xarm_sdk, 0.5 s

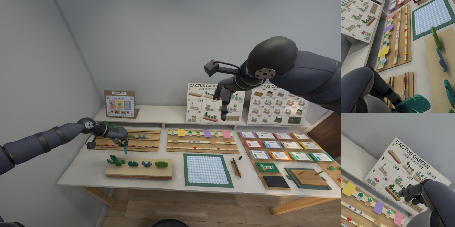R 487 -149 467, 0 0 -100, 100 0 0, 96, tips 15 -12 123, 21 106 124, 4 106 125, -13 107 122, -28 104 102. L 481 295 167, 1 -4 -100, -44 90 -4, 0, tips 16 -39 124, 16 -53 126, 7 -45 64, -10 -42 57, -22 -42 52. Base. Head 5 41. Camera 134 7 728, 75 6 -66, 8 -100 0
right.set_servo_cartesian([486.5, -149.1, 467.4, -180.0, 0.0, 90.0])
right.set_gripper_position(850)
right.move_thumb(14.9, -12.0, 123.1)
right.move_index(21.1, 105.6, 124.2)
right.move_middle(3.9, 106.3, 125.3)
right.move_ring(-12.5, 106.7, 121.6)
right.move_little(-28.1, 104.4, 102.2)
left.set_servo_cartesian([480.6, 295.4, 167.0, -177.7, -0.4, -154.1])
left.set_gripper_position(0)
left.move_thumb(15.6, -38.7, 124.1)
left.move_index(16.3, -53.1, 125.8)
left.move_middle(6.6, -44.6, 64.0)
left.move_ring(-9.7, -42.0, 57.5)
left.move_little(-21.9, -41.5, 52.5)
base.move(0.0, 0.0, 0.0)
head.move(4.6, 41.2)

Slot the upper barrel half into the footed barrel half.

right.set_servo_cartesian([486.6, -149.3, 467.3, -180.0, 0.0, 90.0])
left.set_servo_cartesian([433.2, 251.4, 176.5, -177.5, -0.2, -171.3])
left.move_thumb(17.3, -46.2, 121.5)
left.move_index(17.3, -45.5, 123.0)
left.move_middle(6.6, -44.6, 63.9)
left.move_ring(-9.8, -42.4, 57.4)
left.move_little(-21.3, -40.7, 53.1)
base.move(0.2, 0.0, 0.0)
head.move(4.7, 41.3)
